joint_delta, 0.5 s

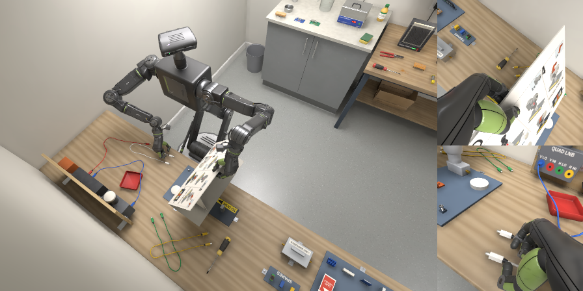R joints 72 25 -116 120 12 -58 121, 351 50 21, -10 41 -91, 98 21 -1, 14, tips 18 26 106, 17 67 108, 6 43 74, -10 40 66, -21 39 59. L joints 4 96 27 87 -79 93 -105, 414 503 404, 22 -66 -72, -49 -71 50, 0, tips 22 -46 121, 22 -59 124, 6 -52 122, -10 -43 56, -22 -42 51. Torso joints 438. Base. Camera 763 824 1364, -41 -34 -85, -57 82 -5

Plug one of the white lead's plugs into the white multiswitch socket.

R461465491455464500518500t500500500i500500500m500500499r500500500l500500500 L499501500498503500500500t497460467i497525487m498518488r500499500l501501501 B500500500
